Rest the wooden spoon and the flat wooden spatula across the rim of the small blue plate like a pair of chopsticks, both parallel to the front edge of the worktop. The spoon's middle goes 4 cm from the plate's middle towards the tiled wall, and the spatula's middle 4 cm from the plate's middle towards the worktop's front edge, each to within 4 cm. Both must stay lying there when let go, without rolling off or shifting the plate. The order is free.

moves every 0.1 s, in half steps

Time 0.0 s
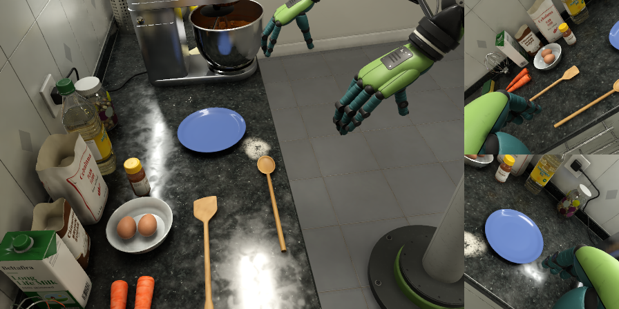C544 R526627481500600500401500487096t515488623i521606624m504606625r487607622l472604602e593611551 L552609382500600500599500513096t515512623i521394624m504394625r487393622l472396602e617604323

Lt504502500
Lt519506497
Lt519505497
Lt517504497
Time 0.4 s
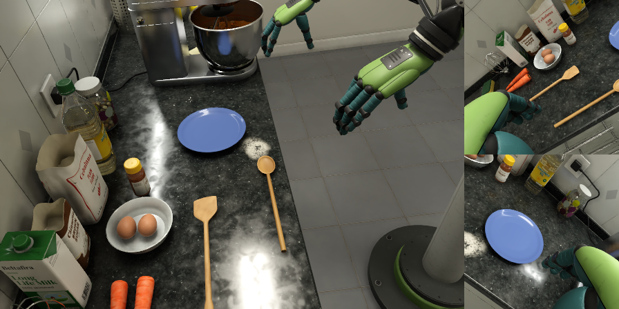C544 R526627481500600500401500487096t515488623i521606624m504606625r487607622l472604602e593611551 L552609382500600500599500513096t533517621i521394624m504394625r487393622l472396602e617604323

Lt513501498
Lt511501498
Lt514500496
Lt517499495
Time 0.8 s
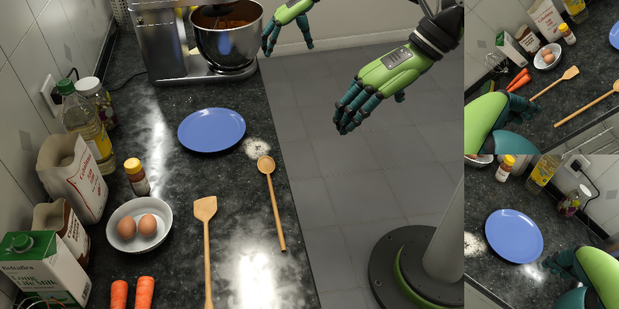C544 R526627481500600500401500487096t515488623i521606624m504606625r487607622l472604602e593611551 L552609382500600500599500513096t549518617i521394624m504394625r487393622l472396602e617604323

Lt516499495
Lt513499495
Lt516498493
Lt516498492
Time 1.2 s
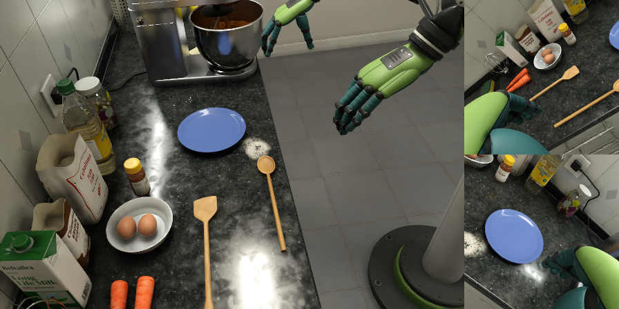C544 R526627481500600500401500487096t515488623i521606624m504606625r487607622l472604602e593611551 L552609382500600500599500513096t570516609i521394624m504394625r487393622l472396602e617604323

Lt515497492
Lt515496490
Rm500498500 Lt515496489
Ri498500500m500481499r500489501l500498501 Lt513496489
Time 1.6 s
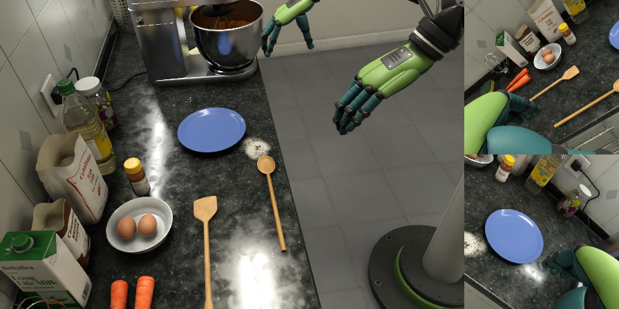C544 R526627481500600500401500487096t515488623i521606624m504605625r487606622l472604602e593611551 L552609382500600500599500513096t590511596i521394624m504394625r487393622l472396602e617604323

Ri496500500m500456485r500458494l502476507 Lt511496490
Ri495500500m502445462r502437467l506446496 Lt511496489
Rm502460456r503450448l507439468 Lt509497491
Ri498500500l505462455 Lt509496490
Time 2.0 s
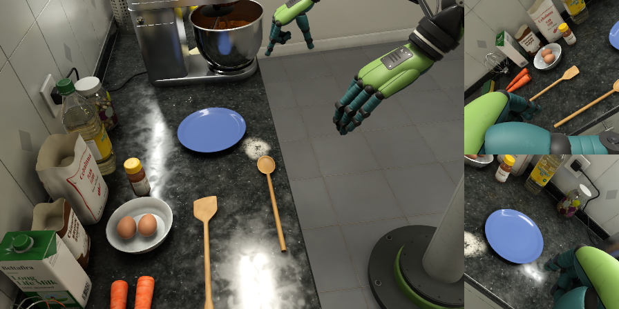C544 R526627481500600500401500487072t515488623i516604624m506545585r490540580l478541586e593611551 L552609382500600500599500513096t603506584i521394624m504394625r487393622l472396602e617604323

Rl501489465 Lt510494487
Rm500499494l500500486 Lt510493485
Ri500499500m500500495r500501495l500501494 Lt509492485
R497504488t500506501i500494501 Lt508493485
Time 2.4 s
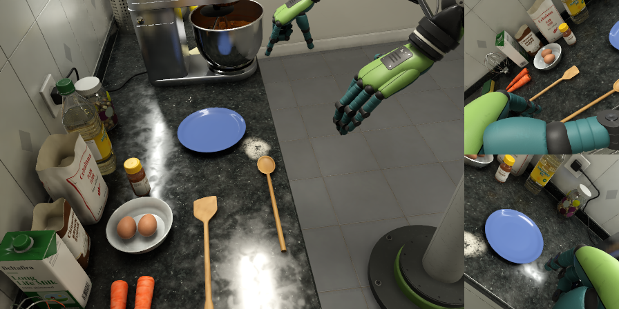C544 R526627481500600500401500487071t515488623i515604624m506544575r490540568l478538561e593611551 L552609382500600500599500513088t615498565i521394624m504394625r487393622l472396602e617604323

R493512470498500502500t500511501i500489501 Lt506494487
R487522447t500512501i500486498r500500499 Lt505493486
R484530427496502504500t500511499i500486492 Lt505492484
R482532415496502506500t500511493i500487484 Lt504493485
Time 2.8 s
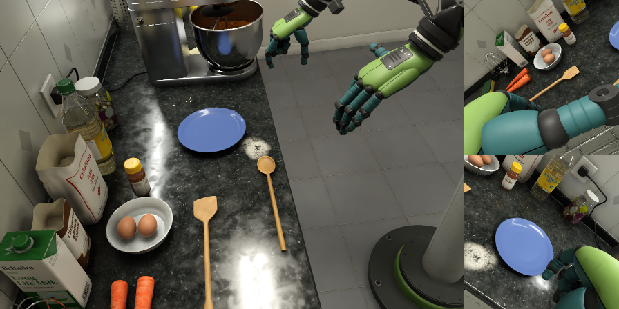C544 R522632468498600498401497488046t515503624i516585620m506544574r490540566l478539560e589613543 L552609382500600500599500513079t622488546i521394624m504394625r487393622l471396602e617604323

R482534411496502506500t500512485i500489485
R479536405494502504500t501510484i501490491
R479536407494502504500t501509489i502490498e479512429 Lt500499499
R480536409496502506500t501512495i501495500
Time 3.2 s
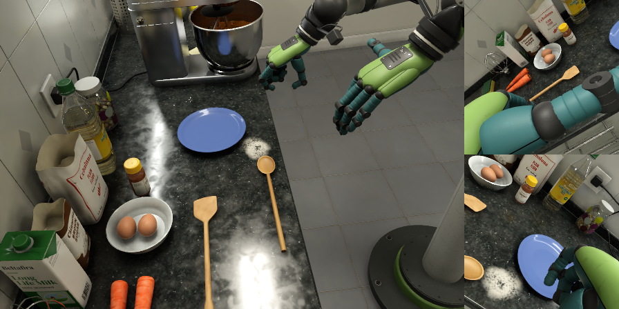C544 R517640448494600495401494490025t516517607i517571608m506544574r490540566l478539560e583617528 L552609382500600500599500513076t623485540i521394624m504394625r487393622l471397603e617604323

R480534409496502506500t500508499i500498500
R480536409494500506500t500505499i501493498m500500499r500500499l500501499
R479536407494500506500t500498500i500498500m501500500r499500500
R480534409494502506500t500500499r499500500
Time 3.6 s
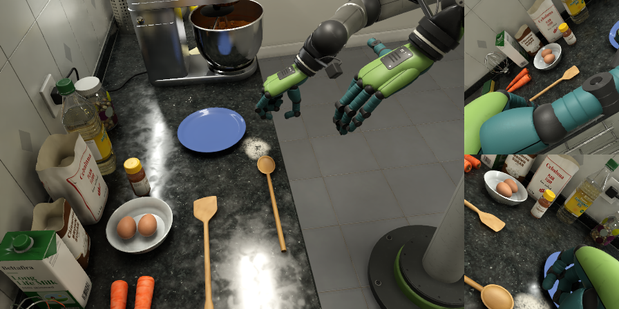C544 R512648428490599492401490490018t517523606i517567607m506543574r490540566l478540559e581620511 L552609382500600500599500513076t623485539i521394624m504394625r487393622l471397603e617604323

R479536407496502506500i500499500r500500501l501500500e498504416
R480540409496502506500t501509497i502491496m500500498r500500498l501500499e504502416
R482544411494502506500t501502500i500501500m499500500r501500500l501499501e508500416
R484554419e506488422
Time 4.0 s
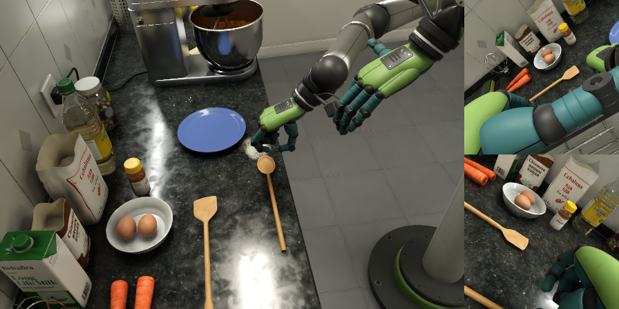C544 R508657408487599489401486492012t517527605i518565606m506543573r490540566l479539559e581621492 L552609382500600500599500513076t623485539i521394624m504394625r487393622l471397603e617604323

R485560431r500500501l500500501e505474430
R486554451498500502500m500500501e505476444
R491544470e508490462
R495526488498502502500e505500480
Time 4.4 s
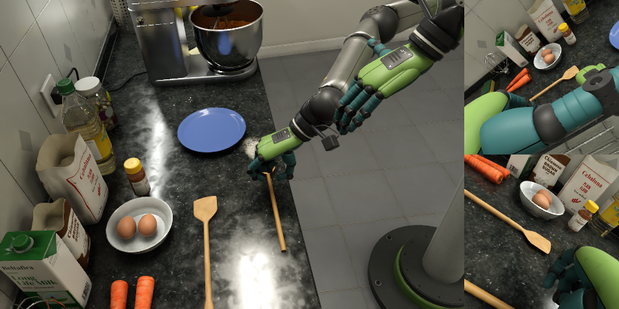C544 R506668399486598489401485492016t517525606i517569608m506543574r490540566l479539560e583617479 L552609382500600500599500513076t623485539i521394624m504394625r487393622l471397603e617604323

R498512496
hold
R500500500
hold
R500514502
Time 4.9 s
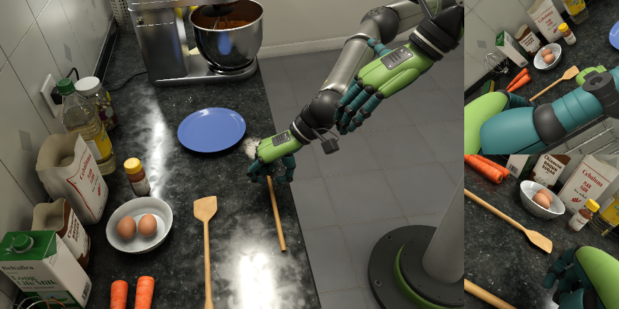C544 R505668399485598488402484493016t518525606i517569608m506543574r490540566l479539560e583617478 L552609382500600500599500513076t623485539i521394624m504394625r487393622l471397603e617604323

R500534504
R500546504
R500542502
R500536500
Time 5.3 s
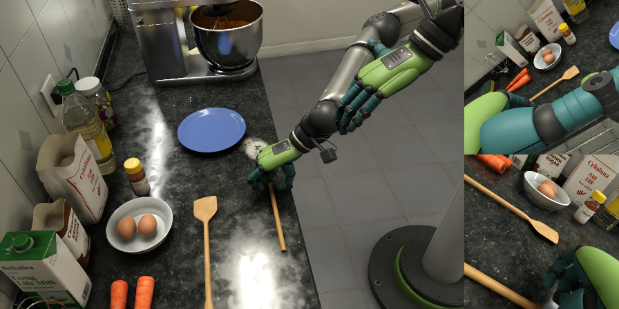C544 R505677399485598488401484493016t518525606i517569608m506543574r490540566l479539560e585621477 L552609382500600500599500513076t623485539i521394624m504394625r487393622l471397603e617604323

R500528500
R500518500
Rt500500501
hold
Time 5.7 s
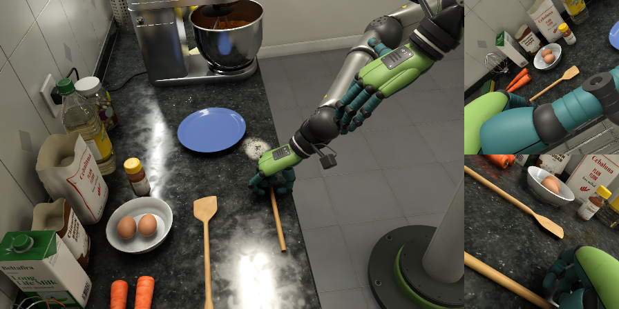C544 R506680399485598488401485493015t517526605i517569608m506543574r490540566l479539560e586623476 L552609382499600500599500513076t623485539i521394624m504394625r487393622l471397603e617604323

Rt500499502
hold
Rt500504501i500495500
hold
Ri501495500
Ri501495500
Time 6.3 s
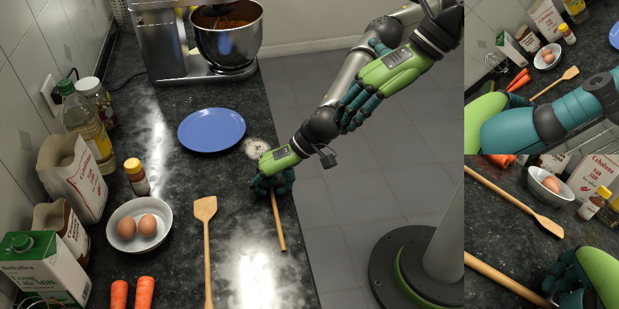C544 R506680399486598488401485493011t517528606i518565608m506543574r490540566l479539560e586622476 L552609382499600500599500513076t623485539i521394624m504394625r487393622l471397603e617604323

Ri501495500
Rt500503501i500495500
Ri500495500
Rt500504501i500495500
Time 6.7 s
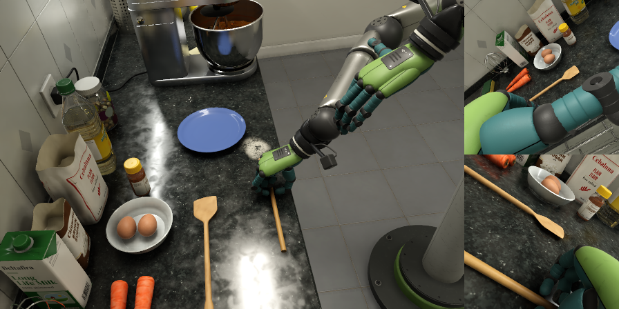C544 R506680399485598488401485493005t517531606i518559608m506543574r490540566l479539560e586623476 L552609382499600500599500513076t623485539i521394624m504394625r487393622l471397603e617604323

Rt501504501i501495500
Rt501504501i501495500
Rt500501501i500499500
Rt500500499i500498498m500500499r500500499l500500499
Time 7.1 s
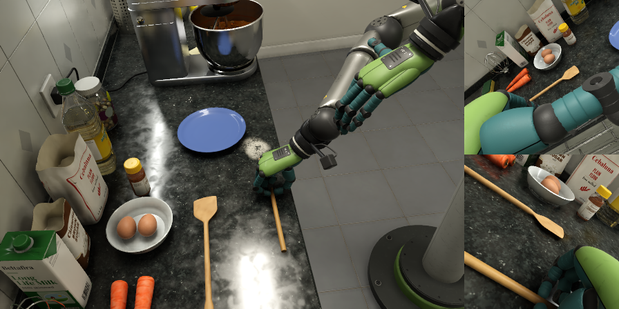C544 R506680399485598488401484493000t517534606i519555609m506543574r490540566l479539560e586623476 L552609382499600500599500513076t623485539i521394624m504394625r487393622l471397603e617604323

Rt501503498i501496496m500500497r500500497l500500497
Ri501495497l501500497
R498500502t501504499i501495498m500500497r500500497
R498492502t500503499m500500497r500500497l501501498
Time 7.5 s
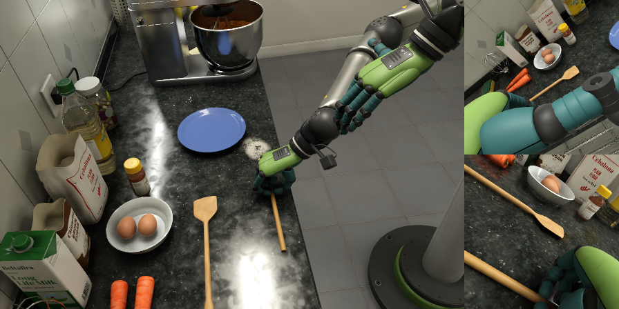C544 R506680399485598488401484493000t518535605i519555608m506543571r490540563l479539557e586623476 L552609382500600500599500513076t623485539i521394624m504394625r487393622l471397603e617604323

R498484502m500500497l501500498
R500478500m500500497r500500497l500500498
R500470500m500500497r500500497l500500498
R500458500
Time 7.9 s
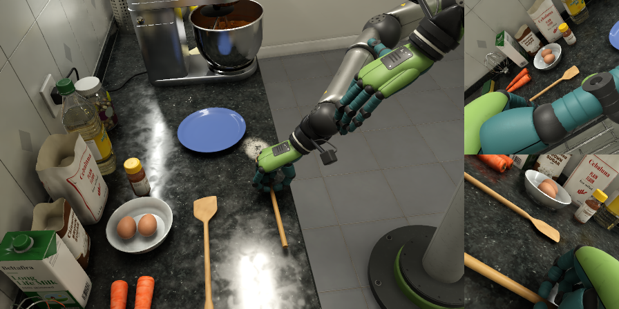C544 R505676399485598488402484493000t518535606i519555608m506544567r490540560l479540554e585621478 L552609382500600500599500513076t623485539i521394624m504394625r487393622l471397603e617604323

R500456500m500500497r500501497l500501498e488474509
R500462500
R500476500
R500490500m500501498r500501499l500501499
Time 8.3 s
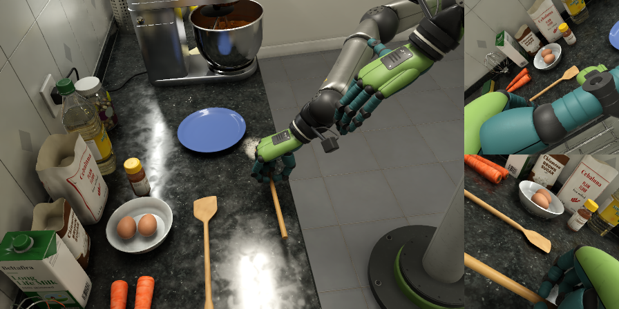C544 R505668399485598488402484493000t518535606i519555608m506544565r490541557l479541552e583617479 L552609382500600500599500513076t623485539i521394624m504394625r487393622l471397603e617604323

hold
hold
R489500517500500502500r499501499 L484512497500500502500
R476500535500502504500 L466526492500502504500
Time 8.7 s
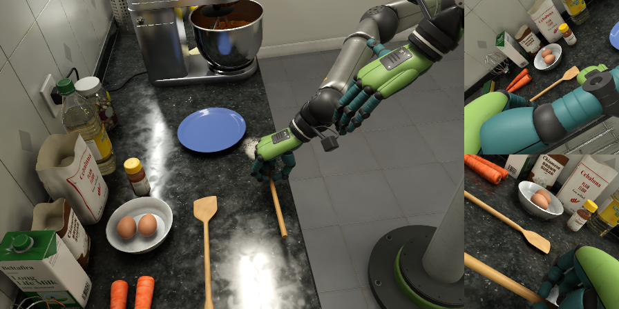C544 R505668400484598488402484493000t518535606i519555608m506545563r490542556l478542551e582617480 L551609382499600500599501513076t623485539i521394624m504394625r487393622l471397603e617605323

R461500556498502508500 L445540487500502504500
R453498566498500510500 L431550483502502506500
R448500575499500512500 L421556482502502508500
R448500577499500512500e493500554 L419560480500502510500
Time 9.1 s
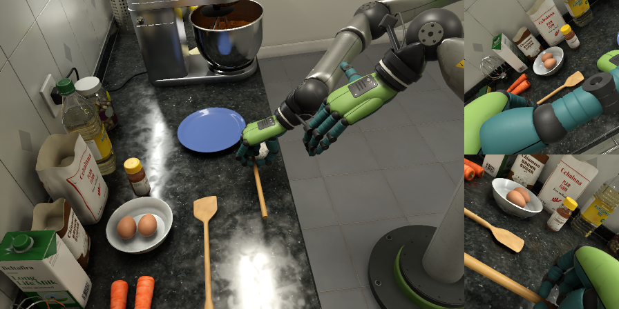C544 R495667414478597488403477494000t518535606i519555608m506545563r490542556l478542551e581618490 L536619379495600502599505511076t623485539i521394624m504394625r487393622l471397603e616610325

R446498579499500512500e492496550 L419560480500502510500
R448496577499500512500 L419560480500502510500
R448500577501502512500 L417562480500502510500
R448500575501502512500 L419558482502502510500
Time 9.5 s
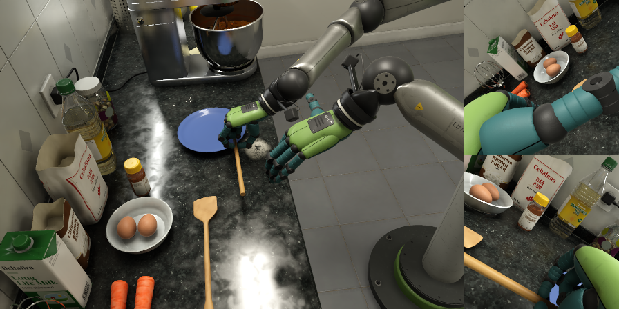C544 R483667431469594488405468494000t518535606i519555608m506545563r490542556l478542551e580618500 L518632374489599502599511510076t623485539i521394624m504394625r487393622l471397603e614616329

R446498577499502512500 L419558480502502510500
R446498579499500512500 L417560480500502510500e477516529
R446500579499500512500 L417562480500504508500
R447502573499500512500e499496514 L419556482500504510500
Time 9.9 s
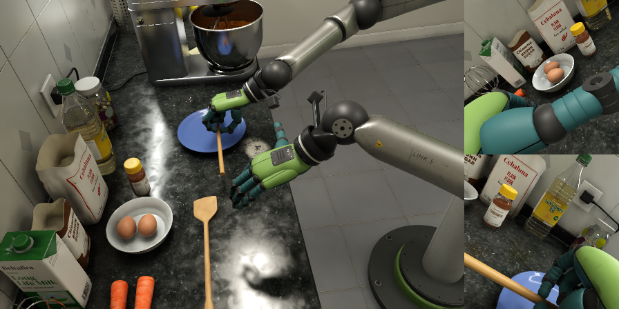C544 R472667448461591488408460495000t518535606i519555608m506545563r490542556l478542551e580619507 L500645370484599504598516508076t623485539i521394624m504394625r487393622l471397603e609619336

R447506573498502510500 L423562482502502510500
R449508571498502508500 L425568484502502508500
R463512554 L433570485500502506500
R474512537500500502500 L441570487500500506500
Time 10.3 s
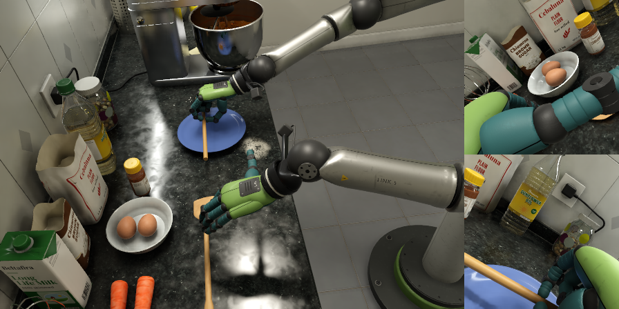C544 R462669463456589487411455496000t518535606i519555608m506545563r490542556l478542551e580618505 L484659367479598505598521506076t623485539i521394624m504394625r487393622l471397603e601622347

R487506517 L459558490
L476540493
L488520499
R500500500
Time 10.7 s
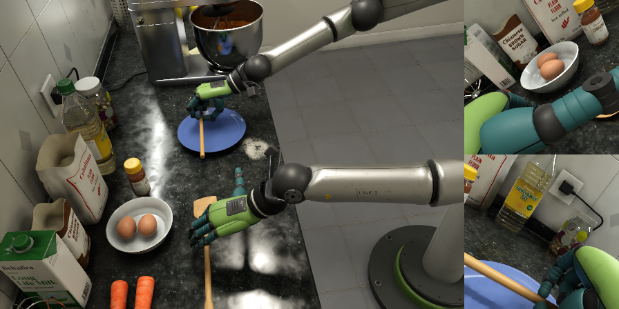C544 R460669465456589487411455496000t518535606i519555608m506545563r490542556l478542551e580618503 L478668365478597506597522507076t623485539i521394624m504394625r487393622l471397603e597623356

hold
hold
R500512498502500500500 L500516498
R502522496 L502532498
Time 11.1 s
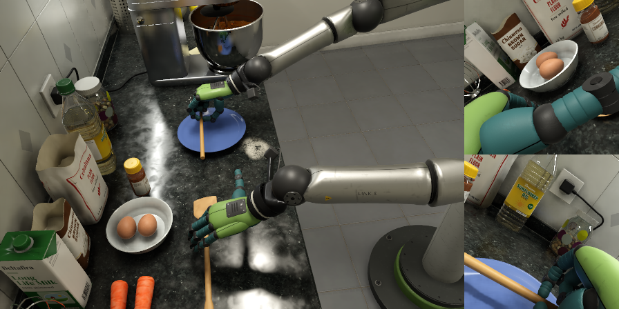C544 R460671465456589488411455495000t518535606i519555608m506545563r490542556l478542551e580619502 L478671365477597506597522507076t623485539i521394624m504394625r487393622l471397603e597623357

R502522496502500500500 L502536498
R500516498 L502532498
L502526498
L500520500
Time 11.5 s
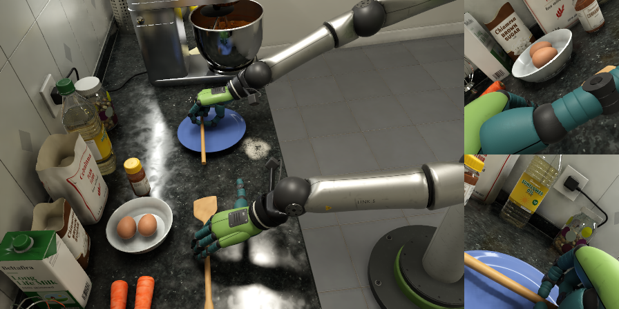C544 R460674464456589488411455495000t518535606i519555608m506545563r490542556l478542551e581620498 L478677365477597506597522507076t623485539i521394624m504394625r487393622l471397603e597626359

R500500502
hold
hold
hold
Rt500502499i500497498 L510500502500498500500
